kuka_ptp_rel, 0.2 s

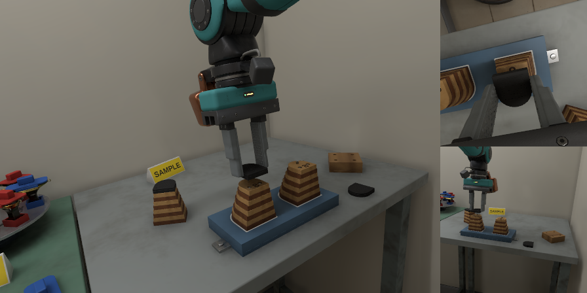R joints -32 -7 112 0 81 6, 478 259 117, -9 -5 -99, -43 90 0, 38. Camera 93 328 263, 96 -7 -28, -10 -99 -11

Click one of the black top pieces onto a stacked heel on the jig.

PTP_REL {A1 -0.02, A2 -0.02, A3 0.10, A4 0.00, A5 -0.09, A6 0.02}
GRIP(26.7)
